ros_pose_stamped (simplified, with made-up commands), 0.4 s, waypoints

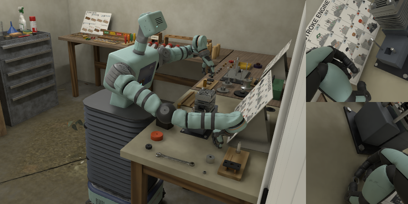R 601 -169 -2, 0 0 -100, -66 75 0, 4, tips 14 26 91, 15 49 92, 5 36 63. L 418 220 192, 0 0 -100, -91 42 0, 10, tips 15 -23 90, 15 -56 91, 5 -37 62. Base. Camera 817 -1274 694, -41 82 -41, 89 46 3
right_pose: {position: {x: 0.6009, y: -0.1687, z: -0.0022}, orientation: {x: 0.352, y: -0.936, z: 0.000, w: 0.002}}
right_gripper: {position: 0.0038}
right_thumb: {thumb_x: 0.0142, thumb_y: 0.0263, thumb_z: 0.0909}
right_index: {index_x: 0.0152, index_y: 0.0491, index_z: 0.0917}
right_middle: {middle_x: 0.0053, middle_y: 0.0365, middle_z: 0.0627}
left_pose: {position: {x: 0.4182, y: 0.2200, z: 0.1922}, orientation: {x: 0.538, y: -0.843, z: 0.000, w: 0.001}}
left_gripper: {position: 0.0104}
left_thumb: {thumb_x: 0.0146, thumb_y: -0.0234, thumb_z: 0.0902}
left_index: {index_x: 0.0146, index_y: -0.0559, index_z: 0.0915}
left_middle: {middle_x: 0.0054, middle_y: -0.0370, middle_z: 0.0620}
base: {forward: 0.0000, left: 0.0000, turn_left: 0.000}

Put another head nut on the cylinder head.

right_pose: {position: {x: 0.6010, y: -0.1692, z: -0.0031}, orientation: {x: 0.356, y: -0.934, z: -0.002, w: -0.001}}
right_gripper: {position: 0.0000}
right_thumb: {thumb_x: 0.0157, thumb_y: 0.0337, thumb_z: 0.0868}
right_index: {index_x: 0.0166, index_y: 0.0417, index_z: 0.0878}
right_middle: {middle_x: 0.0053, middle_y: 0.0366, middle_z: 0.0580}
left_pose: {position: {x: 0.4185, y: 0.2198, z: 0.1921}, orientation: {x: 0.538, y: -0.843, z: -0.001, w: 0.001}}
left_gripper: {position: 0.0108}
left_thumb: {thumb_x: 0.0147, thumb_y: -0.0233, thumb_z: 0.0902}
left_index: {index_x: 0.0145, index_y: -0.0551, index_z: 0.0918}
left_middle: {middle_x: 0.0054, middle_y: -0.0365, middle_z: 0.0613}
base: {forward: 0.0002, left: 0.0001, turn_left: 0.000}
